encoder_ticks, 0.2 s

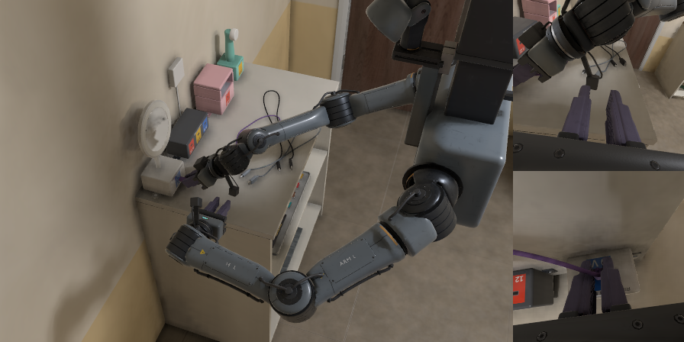R joints 59 -2 -64 58 -22 -63 84, 715 66 42, 74 0 -68, 0 100 0, 13. L joints 59 46 -59 69 -67 50 -158, 557 182 118, -3 -96 -26, -100 3 0, 22. Torso joints 465. Base. Camera 103 1122 1345, 24 -65 -73, -94 -34 -1
2720,2030,1317,2713,1798,1327,3001,13,2724,2576,1380,2837,1286,2616,253,22,465,0,0,2048

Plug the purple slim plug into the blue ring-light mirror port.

2732,2020,1318,2682,1804,1346,2993,0,2732,2573,1374,2827,1283,2619,248,22,465,0,0,2048
